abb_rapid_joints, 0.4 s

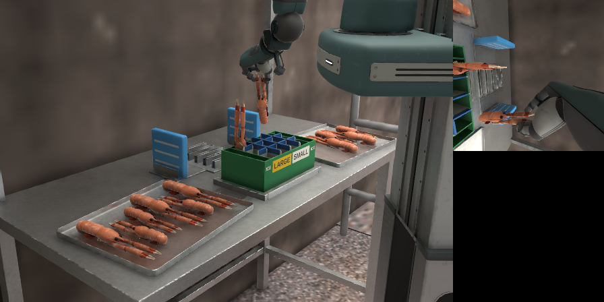R joints 66 40 137 -53 -57, 236 -449 276, -27 -65 -71, 91 -40 2, 12, tips 16 28 124, 15 66 126, 7 45 65. Torso joints 916. Base. Camera 320 925 522, 1 -95 -32, -100 -1 0
MoveAbsJ [66.2,40.3,136.5,-53.0,-57.5], vmax, fine, tool0;
g_MoveTo 12.2;
Set_thumb [16.1,28.2,124.4];
Set_index [14.9,66.0,125.6];
Set_middle [6.6,44.8,64.9];
Set_torso [916.4];
Set_base [0.0,0.0,0.0];

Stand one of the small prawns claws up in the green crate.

MoveAbsJ [63.9,42.4,142.4,-62.6,-61.2], vmax, fine, tool0;
g_MoveTo 0.0;
Set_thumb [16.1,32.2,123.5];
Set_index [15.9,61.5,124.6];
Set_middle [6.6,44.4,65.3];
Set_base [0.3,0.0,0.0];
